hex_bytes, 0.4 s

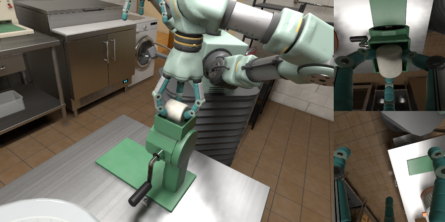R -68 147 859, 0 100 0, 21 0 -98, 142, tips 0 -82 147, 71 41 147, -71 41 147. L 56 281 457, 0 100 0, 11 0 99, 49, tips 0 33 147, 30 -17 147, -26 -15 146. Camera 561, 6 54 84, 99 -11 0

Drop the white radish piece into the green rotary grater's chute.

8008008008008008000008008008008008008008008008008008008008008008009938008328038427E48067C47E2804
